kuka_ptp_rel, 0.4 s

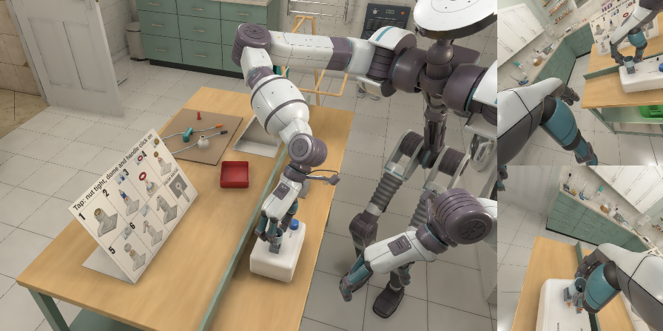R joints 130 37 -113 111 -124 67 -93, 748 -72 160, 0 -3 -100, 100 -3 0, 30, tips 20 33 153, 34 84 155, 9 84 154. L joints 97 57 -61 107 75 -68 13, 752 229 232, 0 0 -100, -83 56 0, 119, tips 22 14 152, 30 -130 154, 6 -130 154. Torso joints 447. Base. Camera 1320 396 985, -55 -56 -62, -72 70 0

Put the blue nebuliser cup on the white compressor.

R: PTP_REL {A1 0.24, A2 0.77, A3 -1.08, A4 0.78, A5 -1.68, A6 -1.76, A7 1.79}
R: GRIP(15.3)
L: PTP_REL {A1 0.48, A2 -0.05, A3 0.20, A4 0.13, A5 0.10, A6 -0.39, A7 0.13}
SET_torso({t1 -3.2})
